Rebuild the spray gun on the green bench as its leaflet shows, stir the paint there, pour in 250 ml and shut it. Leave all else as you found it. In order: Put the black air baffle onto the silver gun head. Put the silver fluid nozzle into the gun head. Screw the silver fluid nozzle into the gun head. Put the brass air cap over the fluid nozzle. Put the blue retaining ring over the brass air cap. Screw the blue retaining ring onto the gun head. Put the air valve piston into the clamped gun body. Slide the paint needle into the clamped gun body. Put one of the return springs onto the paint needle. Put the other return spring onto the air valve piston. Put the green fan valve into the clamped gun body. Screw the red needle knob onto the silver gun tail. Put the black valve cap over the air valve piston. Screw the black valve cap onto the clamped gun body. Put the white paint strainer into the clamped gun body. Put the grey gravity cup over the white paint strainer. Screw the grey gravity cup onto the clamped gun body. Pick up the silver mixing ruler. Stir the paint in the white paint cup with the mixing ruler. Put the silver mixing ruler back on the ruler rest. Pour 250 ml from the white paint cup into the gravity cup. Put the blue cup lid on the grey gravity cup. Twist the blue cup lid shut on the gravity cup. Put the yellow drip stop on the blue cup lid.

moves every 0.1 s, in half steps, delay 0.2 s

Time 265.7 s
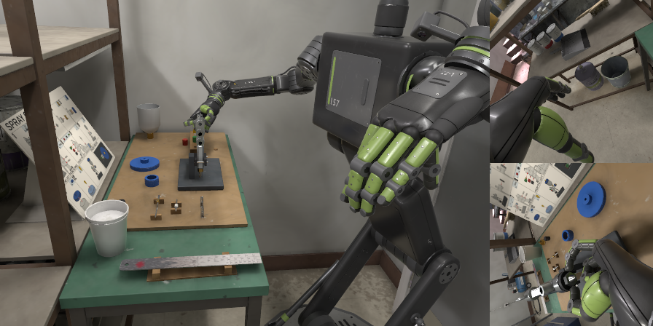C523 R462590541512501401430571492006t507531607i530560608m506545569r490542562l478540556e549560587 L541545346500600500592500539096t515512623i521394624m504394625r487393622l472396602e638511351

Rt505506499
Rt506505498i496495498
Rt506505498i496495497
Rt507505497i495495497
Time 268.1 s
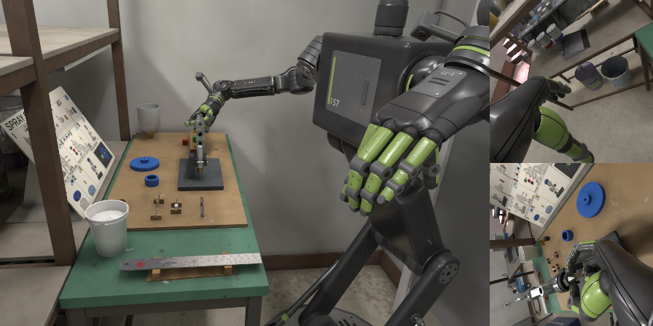C523 R462590541512501401430571492002t509534607i527558608m506545569r490542562l478540556e549560587 L541545346500600500592500539096t515512623i521394624m504394625r487393622l472396602e638511351

Rt508504497i495496497
Rt507504497i495495497
Rt507505497
hold
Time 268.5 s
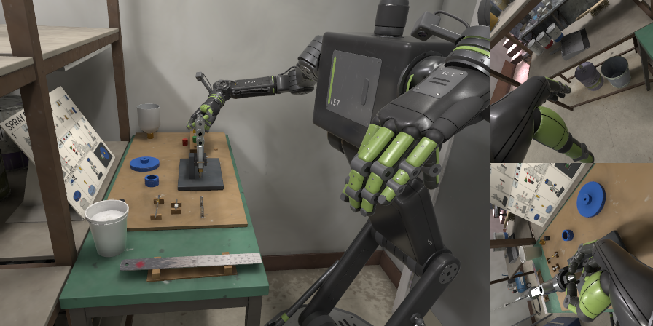C523 R462589541512501401430571492005t514533607i521561609m506545569r490542562l478540556e549560587 L541545346500600500592500539096t515512623i521394624m504394625r487393622l472396602e638511351

Rt503499499i499500499
Rt503498499i499503499
Rt502497500i499504500
Rt498498500i502503500
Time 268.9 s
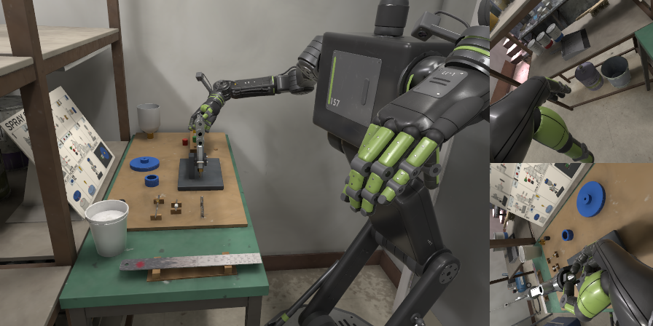C523 R462590541512501401430571492007t519531607i518562608m506545569r490542562l478540556e549560587 L541545346500600500592500539096t515512623i521394624m504394625r487393622l472396602e638511351

Rt492500500i506501500
Rt488502500i511498500
Rt488503500i510496500
Rt494504500i505495500
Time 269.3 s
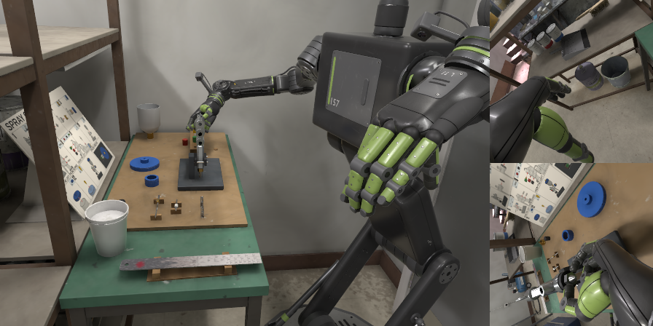C523 R462589541512501401430571492011t515529607i522565608m506545569r490542562l478540556e549560587 L541545346500600500592500539096t515512623i521394624m504394625r487393622l472396602e638511351

Rt500506499i499493499
Rt505508498i496492498
Rt506506499i496493498
Ri496495498
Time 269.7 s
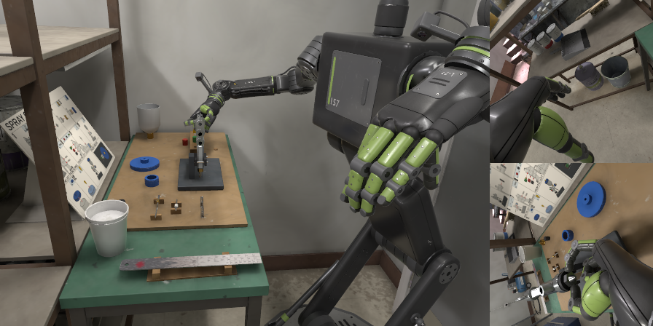C523 R462590541512501401430571492002t507534607i528558608m506545569r490542562l478540556e549560587 L541545346500600500592500539096t515512623i521394624m504394625r487393622l472396602e638511351

Rt506504498
Rt506504498i495496497
Rt507504497i495496496
Rt508504497i495496497
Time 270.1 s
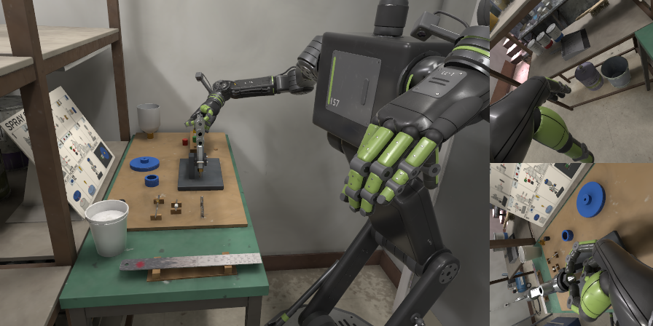C523 R462590541512501401430571492003t509533608i527559609m506545569r490542562l478540556e549560587 L541545346500600500592500539096t515512623i521394624m504394625r487393622l472396602e638511351

Rt507505497i495495497
Rt507505497
hold
Rt503499499i499499499
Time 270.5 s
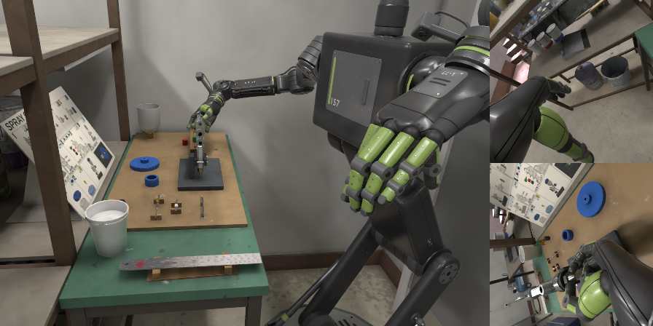C523 R462589541512501401430571492006t516532607i520561609m506545569r490542562l478540556e549560587 L541545346500600500592500539096t515512623i521394624m504394625r487393622l472396602e638511351

Rt502498499i499502499
Rt502497499i499504499
Rt500498500
Rt495499500i505502500
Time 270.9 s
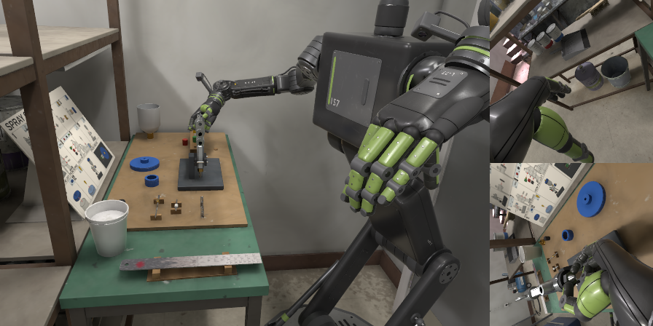C523 R462590541512501401430571492008t519530607i518562608m506545569r490542562l478540556e549560587 L541545346500600500592500539096t515512623i521394624m504394625r487393622l472396602e638511351

Rt489501500i509499500
Rt487502500i511496500
Rt492503500i507495500
Rt498505499i501494499
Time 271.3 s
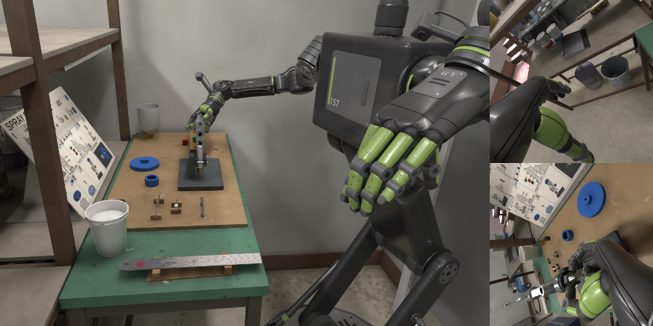C523 R462590541512501401430571492010t512529607i525564608m506545569r490542562l478540556e549560587 L541545346500600500592500539096t515512623i521394624m504394625r487393622l472396602e638511351

Rt504507499i497493499
Rt505508499i495493498
Rt505506499
Rt506505498
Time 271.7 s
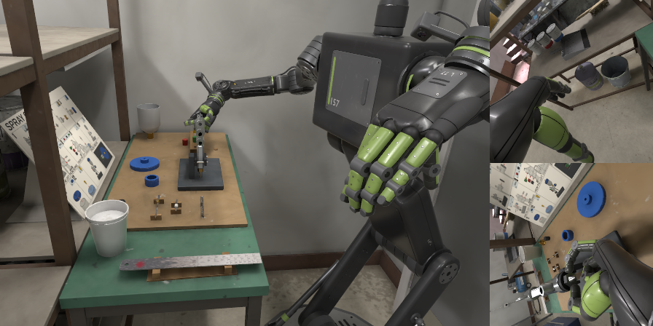C523 R462590541512501401430571492003t507533607i528558608m506545569r490542562l478540556e549560587 L541545346500600500592500539096t515512623i521394624m504394625r487393622l472396602e638511351

Ri496495497
Rt507504497i495495496
R500498496t508505497i495495496
Rt508505497i495494496
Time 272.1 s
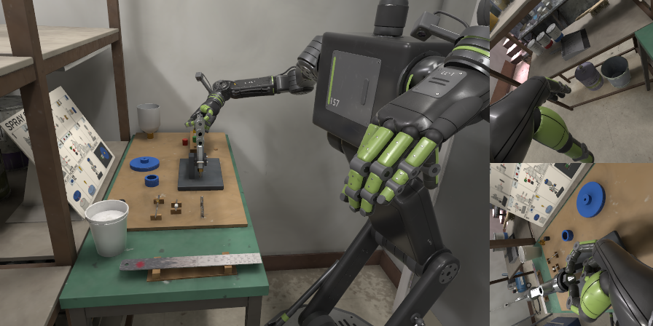C523 R462590541512501401430571492004t510533608i526560609m506545569r490542562l478540556e549560587 L541545346500600500592500539096t515512623i521394624m504394625r487393622l472396602e638511351

Rt507505497i496493497
Ri497493497
Rt504506497
Rt502499499i499501499
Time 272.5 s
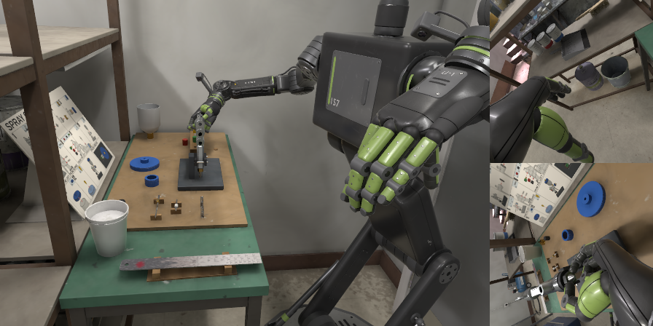C523 R462590541512501401430571492006t517532607i519561609m506545569r490542562l478540556e549560587 L541545346500600500592500539096t515512623i521394624m504394625r487393622l472396602e638511351

Rt502498499i500504499
Rt501497500
Rt497498500i503503500
Rt491500500i507500500
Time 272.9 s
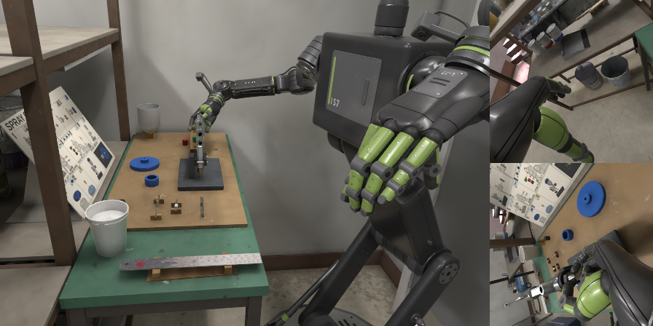C523 R462590541512501401430571492009t520530606i518563608m506545569r490542562l478540556e549560587 L541545346500600500592500539096t515512623i521394624m504394625r487393622l472396602e638511351

Rt488502500i511497500
Rt489503500i509496500
Rt495504500i504495500
Rt501506499i498493498
